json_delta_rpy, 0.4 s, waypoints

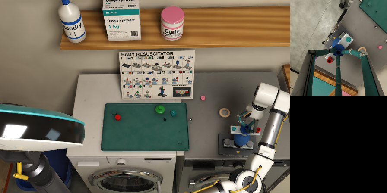R 488 -667 226, 0 1 -100, 99 12 0, 18, tips 0 -16 199, 8 12 198, -14 6 199. Base. Camera -194 -260 1564, 54 5 -84, 4 -100 -4

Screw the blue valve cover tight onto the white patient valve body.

{"arm": {"position": {"x": -0.6, "y": 0.7, "z": 0.0}, "rotation": {"roll": 0.0, "pitch": 0.0, "yaw": -0.1}, "grip": 0.16, "thumb": {"thumb_x": 0.0, "thumb_y": -6.6, "thumb_z": -0.4}, "index": {"index_x": 11.2, "index_y": -2.7, "index_z": 0.8}, "middle": {"middle_x": -4.3, "middle_y": 7.0, "middle_z": 0.1}}}
